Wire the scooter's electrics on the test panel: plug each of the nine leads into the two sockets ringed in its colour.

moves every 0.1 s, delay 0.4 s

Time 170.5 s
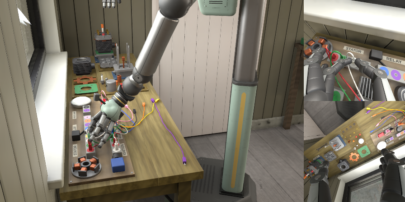C525 R455555658500600501476501403126t500425645i523574647m500574647r477574647e514468703 L443651508433566466457504590005t500509643i523423645m500487646r477423645e519533506

Lt500477487m500537477
hold
Lt500482491i500501501m500530483
Lt500488495i500503501m500522490r500502501
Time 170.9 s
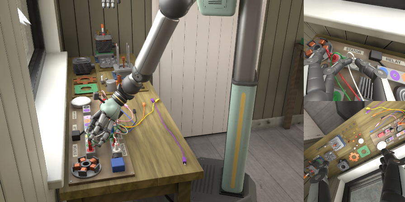C525 R454555658501600501476501403126t500425645i523574647m500574647r477574647e515467704 L443650507434566466457504590005t500510643i523423645m500487646r477423645e520532505

L501501500t500491496i500502501m500518492
Li500501500r500501500
L502500501i500499500m500518492r500499500
Lt500487494i500498499m500522490r500498499
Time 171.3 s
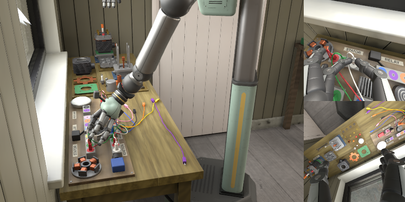C525 R454555658500600501476501403126t500425645i523574647m500574647r477574647e515467704 L443649508433566465457504590005t500510643i523423645m500487646r477423645e521532505

Lt500490495m500518492
hold
L501500501499500502500t500488495m500520491
L501501502497500506500t500486494m500524489
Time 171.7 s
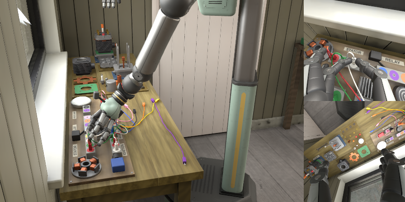C525 R454555658501600501476501403126t500425645i523574647m500574647r477574647e515467704 L443649507433566465457504590006t500511644i523424646m500487646r477425646e521532505

L501502503496500506500t500483492m500527486
L501502502t500481490m500531483
L500504501t500479489m500534480
L500505500t500477487m500537477
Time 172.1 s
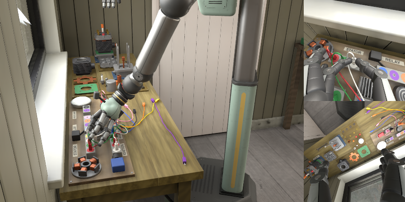C525 R454555658501600501476501403126t500425645i523574647m500574647r477574647e515467704 L443649508433565465457504590006t500511644i523423645m500487646r477423645e520532505

L501507501
L500508501
L501507501
hold
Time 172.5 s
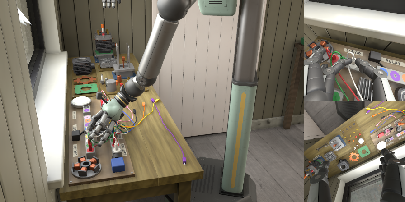C525 R454555658500600501476501403126t500425645i523574647m500574647r477574647e515467704 L443650508429560463457505590005t500510643i523423645m500487646r477423645e518535507

hold
hold
L501503500500500500500
L502500500
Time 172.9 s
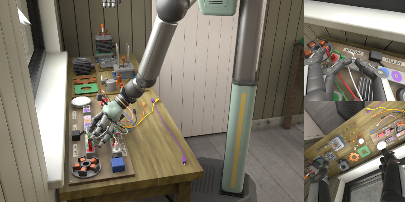C525 R455555658500600501476501403126t500425645i523574647m500574647r477574647e514467704 L443651508429560462456505590005t500510643i523423645m500487646r477423645e517536508

L501497500
L501495500
L501495501
Lt500482491i500501501m500530483r500501500
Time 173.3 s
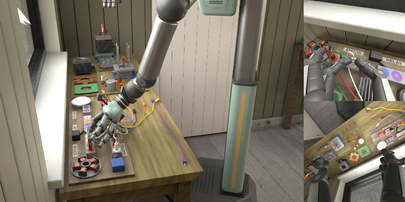C525 R455555658500600501476501403126t500425645i523574647m500574647r477574647e514468703 L443651508429560462456505590005t500510643i523423645m500487646r477423645e517537508

hold
Lt500480489m500534480r500499500
Lt500477487i500499500m500537477r500499500
L501497499500500502500
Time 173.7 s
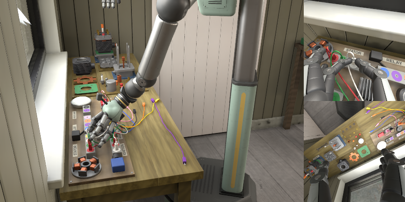C525 R454555658501600501476501403126t500425645i523574647m500574647r477574647e515467704 L443651508429560462456505590005t500510643i523423645m500487646r477423645e518536507

L502496497500500504500
L503498497
L502500499
L502502500
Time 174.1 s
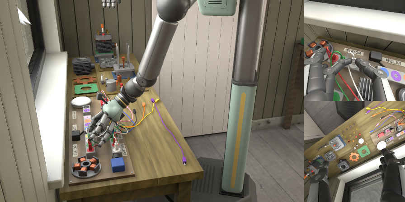C525 R454555658501600501476501403126t500425645i523574647m500574647r477574647e515467704 L444650508429560462456505590005t500510644i523423646m500487646r477422645e518535507

L502504500
L501507499
L501508499
hold
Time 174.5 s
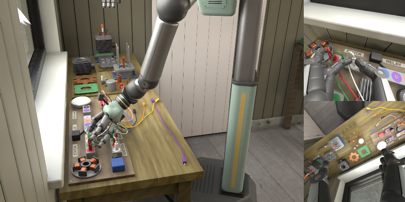C525 R454555658501600501476501403126t500425645i523574647m500574647r477574647e515467704 L444650507427558463456503590005t500510644i523422645m500488646r477422645e518536507

L502507499
hold
hold
L501503500500500500500
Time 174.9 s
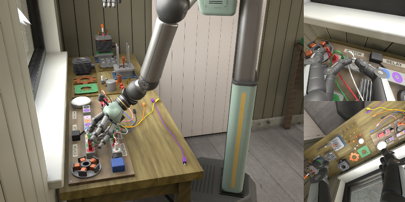C525 R455555659500600501476501403126t500425645i523574647m500574647r477574647e515467704 L444651507427557462456503590005t500510643i523422645m500487646r477422645e517537508

L501500500
L501498500
L501496500
L501496500
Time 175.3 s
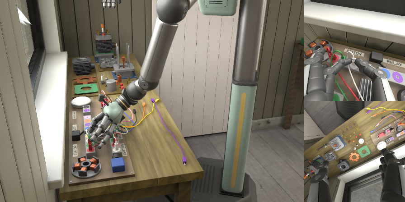C525 R455555659500600501476501403126t500425645i523574647m500574647r477574647e514468703 L444651507427557462456503590005t500509643i523422645m500487646r477422645e517538508

hold
hold
hold
L499496500498500504500
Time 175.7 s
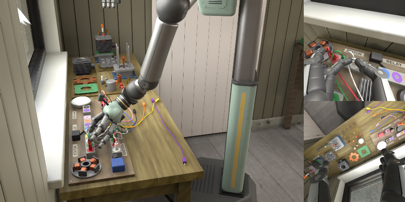C525 R454555658501600501476501403126t500425645i523574647m500574647r477574647e515467703 L444651507427558462456503590005t500510643i523422645m500487646r477422645e518537507

L498496501497500507500
L499498501
L500500500
L500501500499500501500
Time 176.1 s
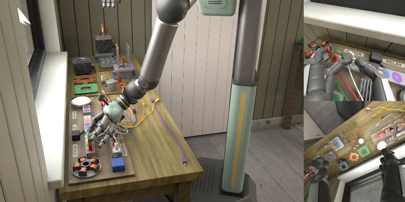C525 R454555658501600501476501403126t500425645i523574647m500574647r477574647e515467704 L443651507427557462456503590005t500510643i523422645m500487646r477422645e518537507

L500503500
L500506500
L500508500
hold
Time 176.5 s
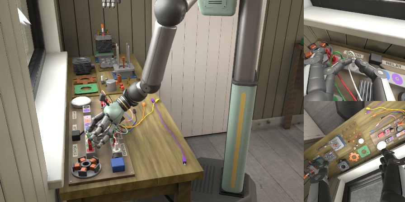C525 R454555658501600501476501403126t500425645i523574647m500574647r477574647e515467704 L443651507424552461456502590005t500510643i523422645m500487646r477422645e516540509

hold
hold
L501504500
L502500500500500500500
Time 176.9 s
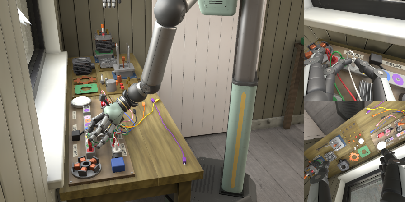C525 R455555659500600501476501403126t500425645i523574647m500574647r477574647e515467704 L443651507424552460455503589005t500509643i523422645m500487646r477422645e515541510

L501498500
L501497500
hold
L501497501
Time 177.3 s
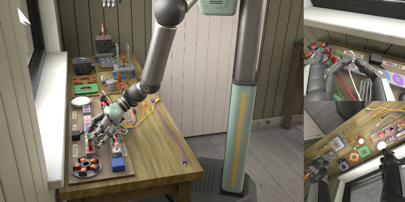C525 R455555658500600501476501403126t500425645i523574647m500574647r477574647e514468703 L443651507424552460455503589005t500509643i523422645m500487646r477422645e516540510

hold
hold
L502497501498500504500
L504497502497500506500
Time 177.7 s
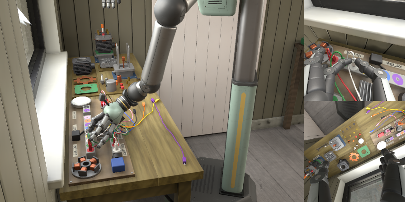C525 R454555658501600501476501403126t500425645i523574647m500574647r477574647e515467704 L443651507425552460455503589005t500510643i523422645m500487646r477422645e516540509

L504499502
L503501501
L502504501
L501507501
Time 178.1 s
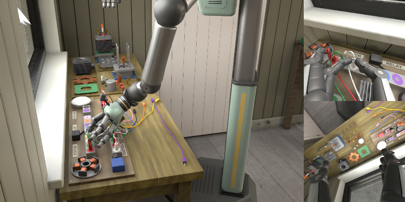C525 R454555658501600501476501403126t500425645i523574647m500574647r477574647e515467704 L443650507424551460455503589005t500510643i523422645m500487646r477422645e516541510

L501509501
L501510501
hold
L501507500500501501500
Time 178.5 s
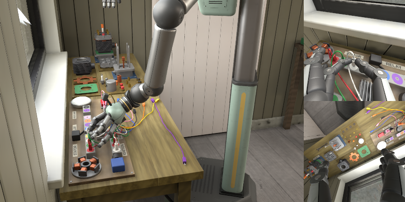C525 R455555658500600501476501403126t500425645i523574647m500574647r477574647e515467704 L444650508422547458454503589005t500510643i523422645m500487646r477423645e515542511

hold
hold
L501503500
L501500500500500500500
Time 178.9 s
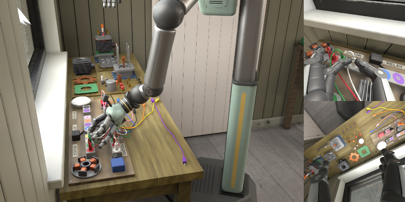C525 R455555659500600501476501403126t500425645i523574647m500574647r477574647e514467703 L444651508423548458454503589005t500509643i523422645m500487646r477422645e514543512

L501498500
L501496500
hold
L502497501
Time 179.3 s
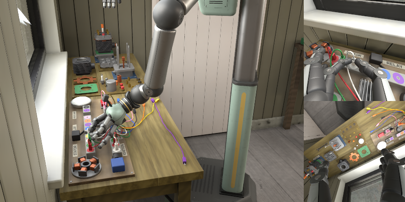C525 R455555658500600501476501403126t500425645i523574647m500574647r477574647e514468703 L444651508423547458454503589005t500510643i523422645m500487646r477422645e514543511

hold
hold
L502497502500500502500
L503497502
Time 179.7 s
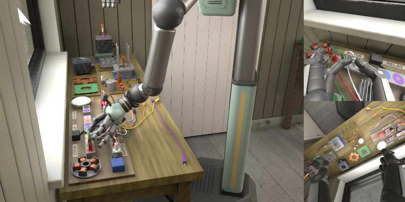C525 R454555658501600501476501403126t500425645i523574647m500574647r477574647e515467704 L444651508423548458454504589005t500510643i523422645m500487646r477422645e515542511

L503499502499500502500
L503501502
L502503502
L502504501
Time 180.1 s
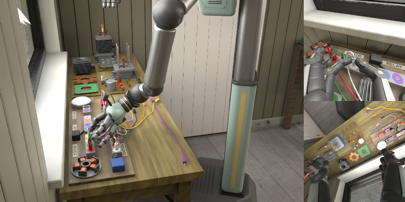C525 R454555658501600501476501403126t500425645i523574647m500574647r477574647e515467704 L444650508423548458454503589005t500510643i523422645m500487646r477423645e515542511

L502507501
L501508501e494505506
L501507501
hold
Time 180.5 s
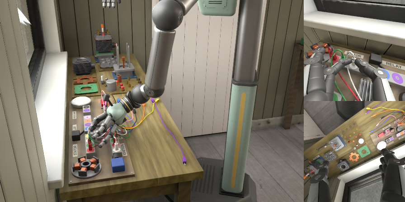C525 R454555658501600501476501403126t500425645i523574647m500574647r477574647e515467704 L444651508422546457454503589005t500510643i523422645m500487646r477423645e514544512

hold
hold
L501503500
L502500500500500500500
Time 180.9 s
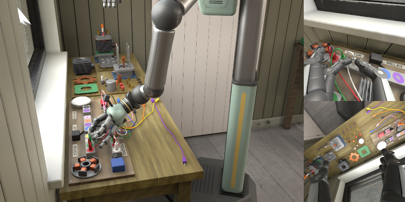C525 R455555659500600501476501403126t500425645i523574647m500574647r477574647e514467703 L444651508422546457453504588005t500509643i523422645m500487646r477423645e513544513

L501498500
L501496501
L502496501
hold
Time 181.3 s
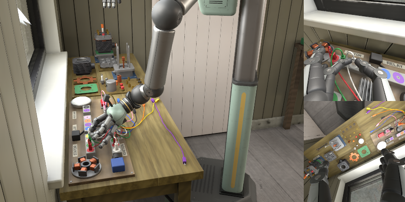C525 R455555658501600501476501403126t500425645i523574647m500574647r477574647e514468703 L444651508422546457453504588005t500510643i523422645m500487646r477423645e513544512

hold
hold
L497496498502500500500
L493495496504500499500
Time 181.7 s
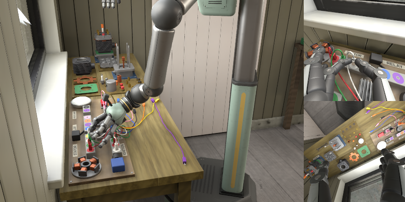C525 R454555658501600501476501403126t500425645i523574647m500574647r477574647e515467704 L444651508423547457454504588005t500510643i523422645m500487646r477422645e514543511

L494497497
L497500499
L499502500
L499504500
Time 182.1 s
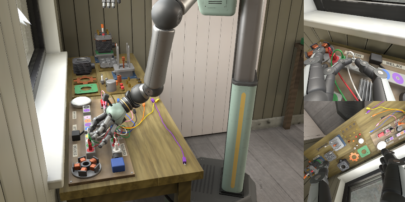C525 R454555658501600501476501403126t500425645i523574647m500574647r477574647e515467704 L444650508423548458454503589005t500510643i523422645m500487646r477423645e514542511

L499507500
L500508500
L500508500500500499500
L500508500
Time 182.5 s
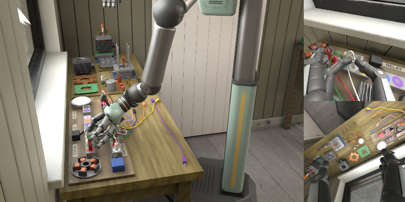C525 R455555658500600501476501403126t500425645i523574647m500574647r477574647e515467704 L442650507423549459453501588005t500510643i523422645m500487646r477423645e515541511

hold
hold
L502504500501501496500
L504501501503502493500
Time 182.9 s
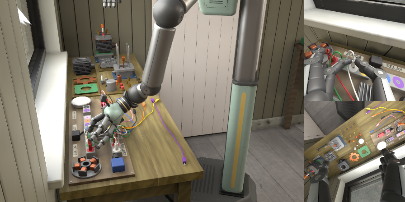C525 R455555659500600501476501403126t500425645i523574647m500574647r477574647e514467703 L442651507423549458453501588005t500509643i523422645m500487646r477423645e514542511

L504501502504502491500
L504502502503502491500
L503501502503502491500
L502501502503502491500
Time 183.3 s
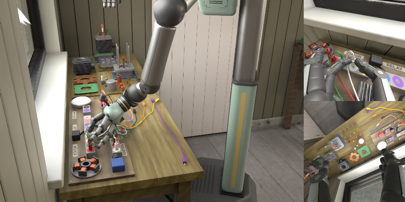C525 R455555659501600501476501403126t500425645i523574647m500574647r477574647e514468703 L443651507425552459453502588005t500509643i523422645m500487646r477423645e515541510

L502501502502502494500
hold
hold
L502504501
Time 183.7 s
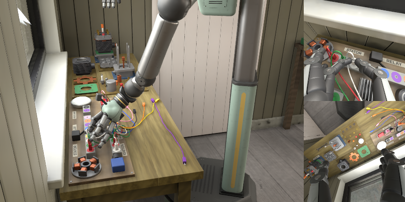C525 R454555658501600501476501403126t500425645i523574647m500574647r477574647e515467704 L443651507432564464456503590005t500509643i523422645m500487646r477423645e519534506

L502507501
L502509502
L502511502
L502512501
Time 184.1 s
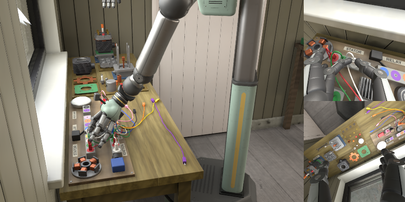C525 R454555658501600501476501403126t500425645i523574647m500574647r477574647e515467704 L443651507433565465457503590005t500509643i523422645m500487646r477423645e520533506

L502514501
L502516501
L503517501
L501514500
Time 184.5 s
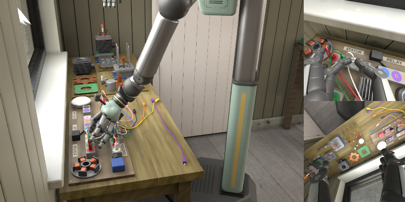C525 R455555659500600501476501403126t500425645i523574647m500574647r477574647e514467704 L443652507432564465456503590004t500509643i523422645m500487646r477423645e519534506

hold
hold
L502514499
L502513499
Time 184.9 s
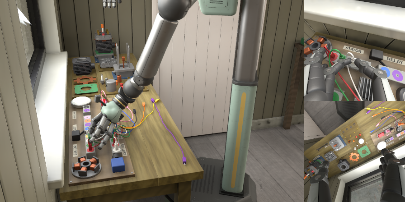C525 R455555659500600501476501403126t500425645i523574647m500574647r477574647e514468703 L443653508432564464456503590004t500509642i523422645m500487646r477423645e518536507

L502507499
L502501500
L502499500
L502498500
L502498500
hold
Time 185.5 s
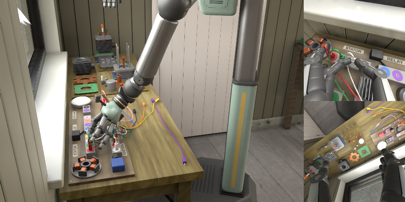C525 R455555659500600501476501403126t500425645i523574647m500574647r477574647e514468703 L443653508432564465456504590004t500509642i523422645m500487646r477423645e518535507

hold
hold
Lt500478488
Lt500484492i500494497m500529485r500493497
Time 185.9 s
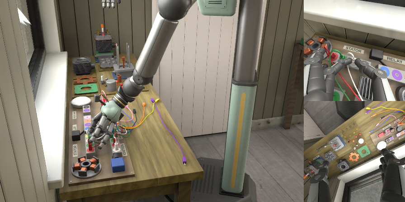C525 R454555658501600501476501403126t500425645i523574647m500574647r477574647e515467704 L443652508433566465457504590005t500510643i523422645m500487646r477423645e519534506

Lt500497498i500486492m500512495r500486492
L502498501t500506501i500478486m500499500r500478486
L504495502t500507502m500498501r500482488
L510489507t500506502i500489491r500486490
L515481513500499499500i500494495m500498500
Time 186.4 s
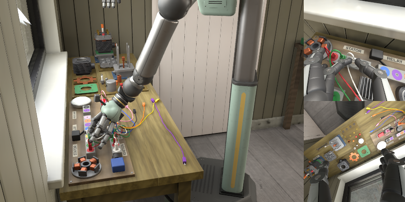C525 R454555658501600501476501403126t500425645i523574647m500574647r477574647e515467704 L444652508433566465457504590005t500510643i523420644m500487646r477420644e519534506

L515474525503497495500t500501500m500499500
L511469535506495491500
L505468532507493489500
L503470523507492488500
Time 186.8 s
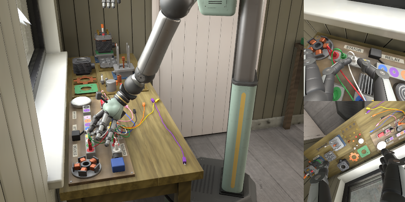C525 R454555658501600501476501403126t500425645i523574647m500574647r477574647e515467704 L446649509433566465457504590013t500516645i523401632m500485647r477398630e521533505

L503472518508492487500
L511476522510490484500
L521481528513487481500m500501500
L528487531516485480500
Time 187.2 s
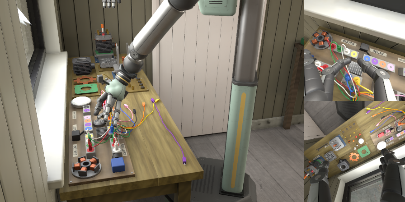C525 R455555658501600501476501403126t500425645i523574647m500574647r477574647e515467704 L450637522445576466450502587014t500517645i523398629m500485647r477398630e526526502

L531494531518484480500
L532498531519485480500
L531500532520485481500
L531502534520485483500
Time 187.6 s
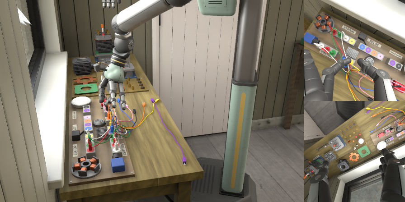C525 R454555658501600501476501403126t500425645i523574647m500574647r477574647e515467704 L456628532470592474438501578014t500517645i523397629m500485647r477398630e523523503

L531504536521486485500
L531506539520487487500
L530508543519489489500
L530511548514492492500e493504503
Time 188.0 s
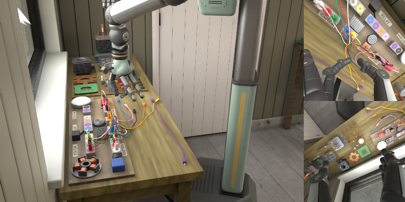C525 R454555658501600501476501403126t500425645i523574647m500574647r477574647e515467704 L470628546499600498422501562014t500517645i523397629m500485647r477398630e520523504

L530513553507496496500
L529515557503498499500
L531518557501499499500
L528519553
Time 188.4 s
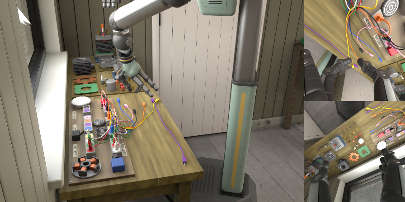C525 R454555658501600501476501403126t500425645i523574647m500574647r477574647e515467704 L483631563514596526412500548014t500517645i523397629m500485647r477398630e521524503

L526521550
L522522542
L518521533e479520523
L514518524e484515519
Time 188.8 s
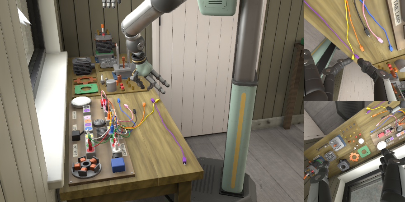C525 R454555658501600501476501403126t500425645i523574647m500574647r477574647e515467704 L495638587516594530411501545014t500517645i523397629m500485647r477398630e513529508

L510514517
L506508509
hold
hold
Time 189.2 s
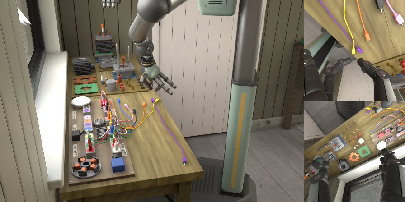C525 R454555658501600501476501403126t500425645i523574647m500574647r477574647e515467704 L503648604516594530411501545013t500517645i523397629m500485647r477398630e502539518

hold
L501499501
hold
hold
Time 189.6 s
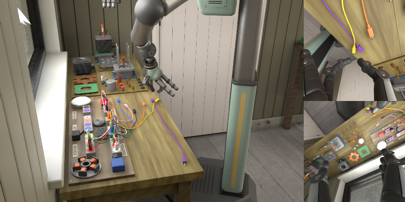C525 R454555658501600501476501403126t500425645i523574647m500574647r477574647e515467704 L505651607516594530411501545013t500517645i523397629m500485647r477398630e500542522

L501499502
hold
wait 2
L504503504506500497500t500503500m500497500
L507508508512500495500
